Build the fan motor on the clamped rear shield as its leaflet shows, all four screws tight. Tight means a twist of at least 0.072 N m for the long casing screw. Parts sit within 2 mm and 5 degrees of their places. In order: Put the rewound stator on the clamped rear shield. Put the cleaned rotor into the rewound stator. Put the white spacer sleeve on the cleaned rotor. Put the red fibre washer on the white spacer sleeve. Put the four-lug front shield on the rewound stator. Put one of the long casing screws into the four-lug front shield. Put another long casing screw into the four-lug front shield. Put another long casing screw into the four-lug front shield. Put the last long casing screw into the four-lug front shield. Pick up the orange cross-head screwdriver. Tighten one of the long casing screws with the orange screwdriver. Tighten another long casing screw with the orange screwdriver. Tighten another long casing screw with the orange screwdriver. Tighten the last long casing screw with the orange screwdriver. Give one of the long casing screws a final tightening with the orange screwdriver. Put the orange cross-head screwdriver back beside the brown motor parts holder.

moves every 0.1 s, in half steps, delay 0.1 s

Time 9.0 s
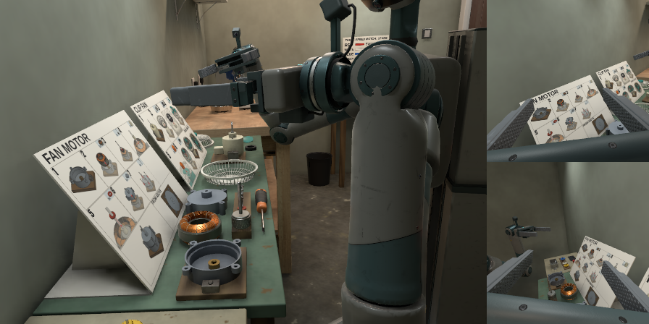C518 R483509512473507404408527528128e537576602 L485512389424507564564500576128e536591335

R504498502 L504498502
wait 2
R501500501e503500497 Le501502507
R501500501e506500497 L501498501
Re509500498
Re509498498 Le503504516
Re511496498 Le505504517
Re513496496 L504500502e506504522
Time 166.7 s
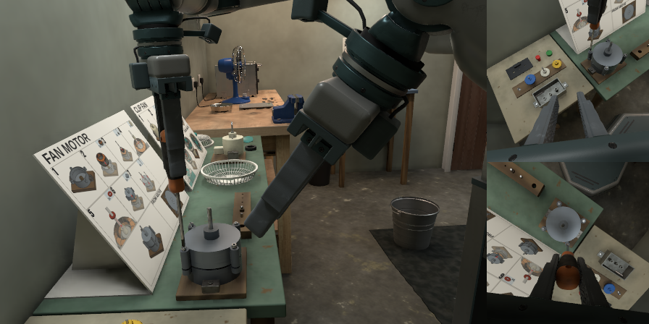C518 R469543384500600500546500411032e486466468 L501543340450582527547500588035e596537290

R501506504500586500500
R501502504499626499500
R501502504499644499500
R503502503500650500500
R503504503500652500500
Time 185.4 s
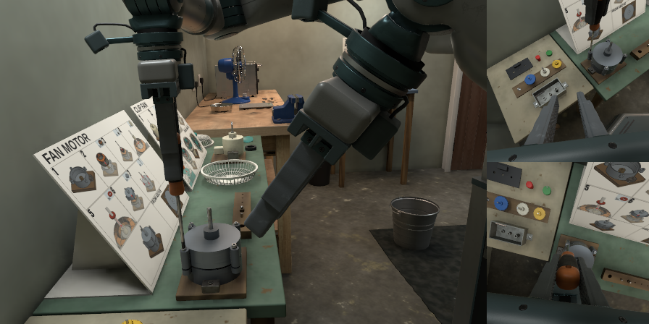C518 R469544385500600500500500600032e488478468 L501543340450582527547500588035e596537290

R503504503500654500500
R503504503500654500500
R503504503499650501500
R503504503499614501500
R503504503499568501500
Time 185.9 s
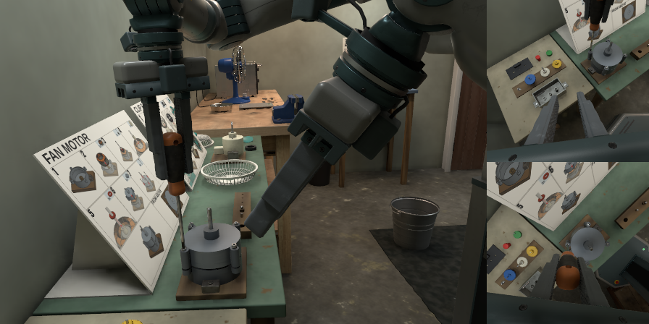C518 R469544385500600500587500549032e489483467 L501543340450582527547500588035e596537290

hold
R503502503500510500500
hold
hold
R503496503500494500500
R503488503500482500500
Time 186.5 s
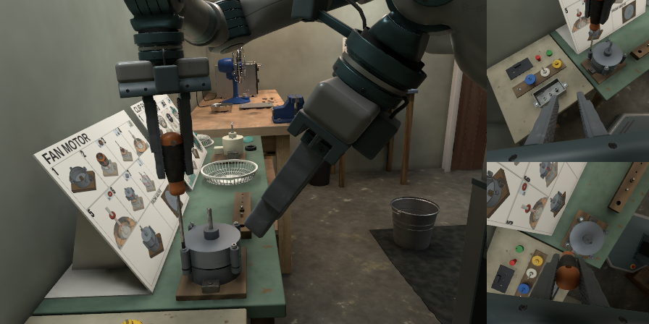C518 R469544385500600500595500531032e490485467 L501543340450582527547500588035e596537290

R501486501500442500500e492470500
R501488501500402500500e487452501
R501494501500370500500
R503496503500356500500
R501498504499352499500
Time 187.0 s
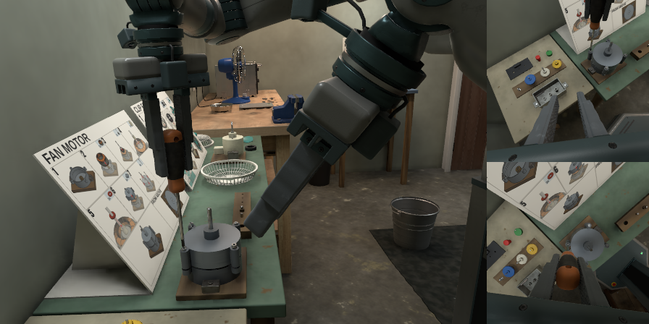C518 R469543385500600500573500569032e488479467 L501543340450582527547500588035e596537290

R501498504499350499500
R500498503500350500500
R501498501499350501500
R503498503500350500500
R501496501500350500500
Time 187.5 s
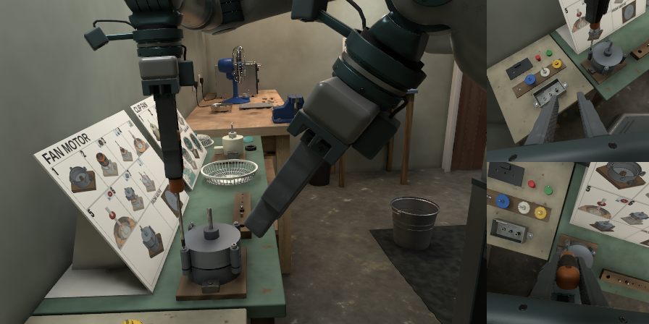C518 R469543385500600500476500597032e487474468 L501543340450582527547500588035e596537290

R503496503500350500500
R503498503499350499500
R503498503499350499500
R501498501500350500500
R501498501500350500500
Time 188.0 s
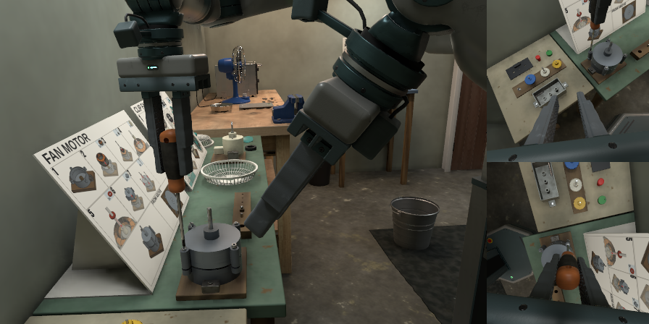C518 R469543385500600500404500527032e487471468 L501543340450582527547500588035e596537290

R504498502500350500500
R503498503500350500500
R503498503500348500500
R503498503500348500500
R503498503500350500500
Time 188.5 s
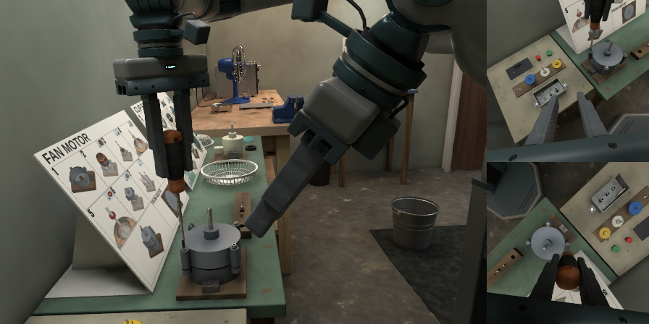C518 R469543385500600500429500430032e486468468 L501543340450582527547500588035e596537290

R503498503500350500500
R503498503500350500500
R503498503500356500500
R501502504500396500500
R501508504500450500500
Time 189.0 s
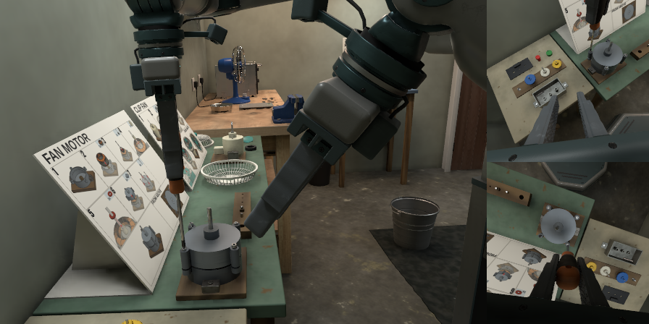C518 R469543385500600500526500403032e486466468 L501543340450582527547500588035e596537290

R503508503500524500500
R501506501500586500500
R503504503500626500500
R501504501500644500500
R503504503500650500500
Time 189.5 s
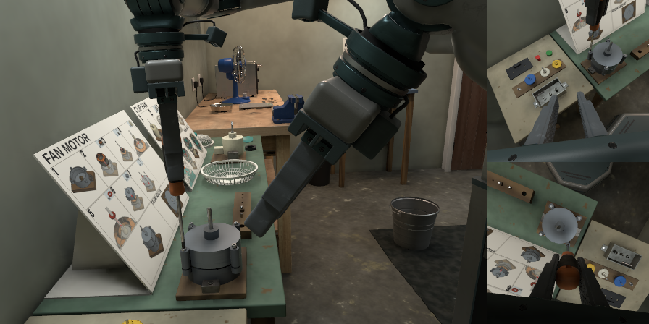C518 R469544385500600500514500401032e486467468 L501543340450582527547500588035e596537290

R503504503500652500500
R503504503500652500500
R501504504500652500500
R501504504500652500500
R501504504500652500500
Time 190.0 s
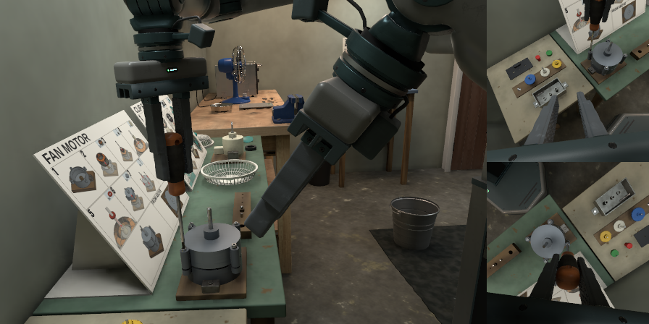C518 R469544384500600500421500439032e486469467 L501543340450582527547500588035e596537290

R501504504500652500500
R503504503499652501500
R503504503499646501500
R503502503500634500500
R501502504500620500500
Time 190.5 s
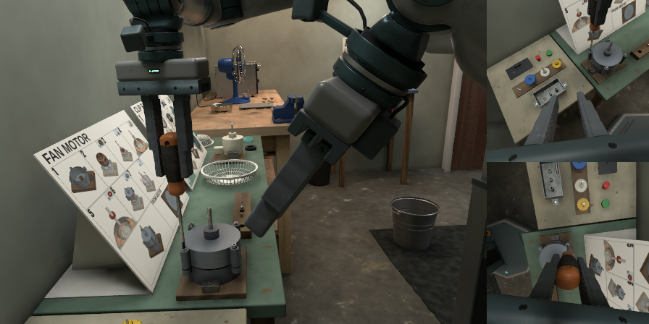C518 R469544385500600500407500538032e487472468 L501543340450582527547500588035e596537290

R503502503500612500500
R503502503500608500500
R503502503499606501500
R503502503499594501500
R503502503500564500500
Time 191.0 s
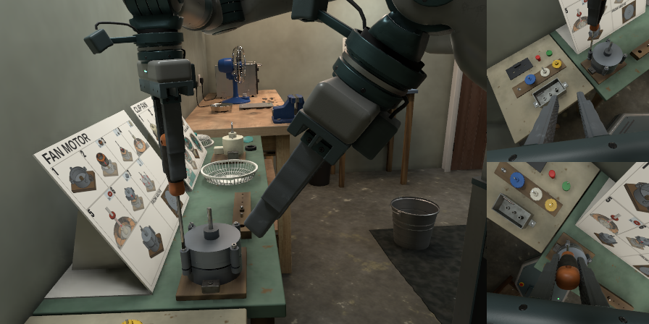C518 R469544385500600500462499592032e487475468 L501543340450582527547500588035e596537290

hold
hold
hold
hold
R503496503499496501500
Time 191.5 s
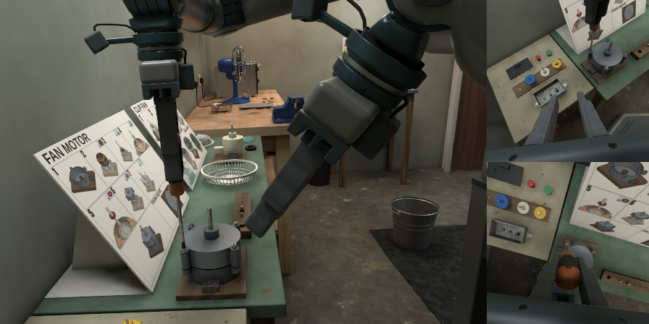C518 R469544385500600501487499599032e488476467 L501543340450582527547500588035e596537290

R503488503499482501500
R504484504499442499500
R506482503499398499500
R514486504500366500500
R523488501500354500500
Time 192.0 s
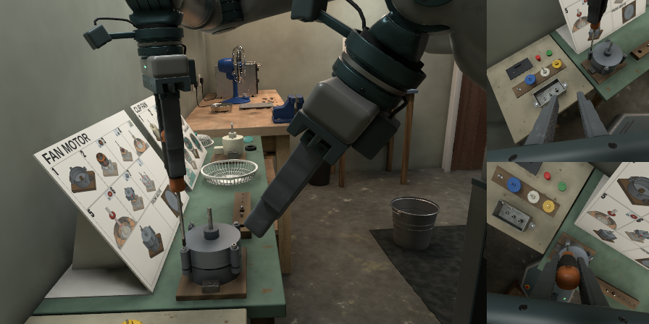C518 R469542385500600500454500589032e487475468 L501543340450582527547500588035e596537290

R535488500500350500500
R545490502500348500500
R554490503499348499500
R562494503499348499500
R565498503501348499500
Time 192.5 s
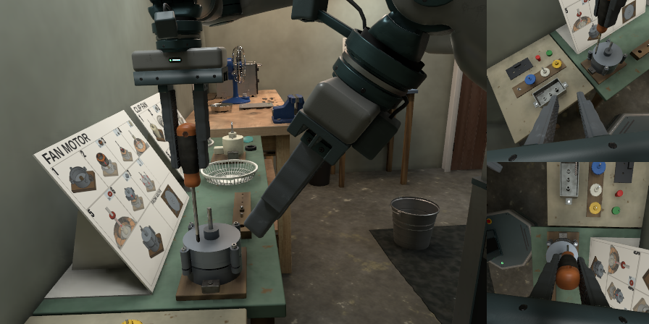C518 R477541384499600500400499503032e486470469 L501543340450582527547500588035e596537290

R564502502500348500500
R557502503500348500500
R548502502501348499500
R538502503501348499500
R527502503501356499500
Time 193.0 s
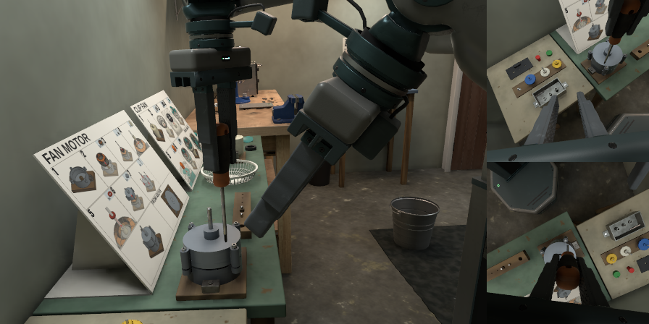C518 R488541384500600500449500414032e486468469 L501543340450582527547500588035e596537290

R517504504500398500500
R508506503
R506510503500484500500
R503512503500506500500
R501508501500548500500
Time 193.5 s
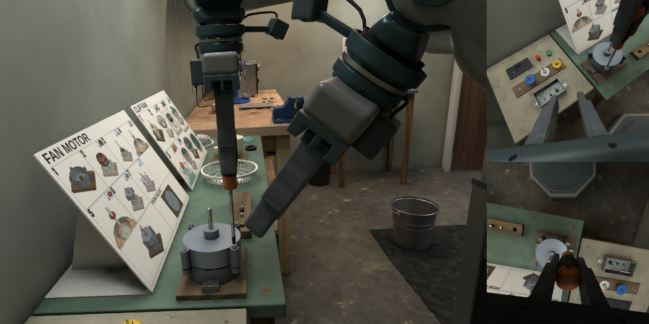C518 R491543384500600500502500400032e486467469 L501543340450582527547500588035e596537290

R501504501500592500500
R501504501500628500500
R501504504500642500500
R501504504499648499500
R501504504499648499500
